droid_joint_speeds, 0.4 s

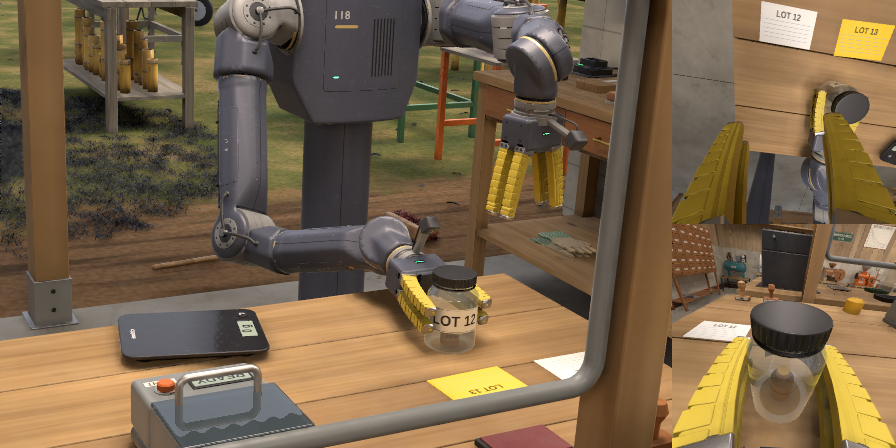R joints 24 13 -25 89 -14 -42 -125, 791 -193 55, 99 -1 -17, -1 -100 0, 78. L joints 94 -11 -97 26 -116 110 -164, 760 -59 206, 0 0 -100, 24 -97 0, 92. Camera 2133 -1119 693, -85 45 -29, 45 89 4

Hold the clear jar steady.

[0.00, 0.00, 0.00, 0.00, 0.00, 0.00, 0.00, 0.49, 0.00, 0.00, 0.00, 0.00, 0.00, 0.00, 0.00, 0.16]
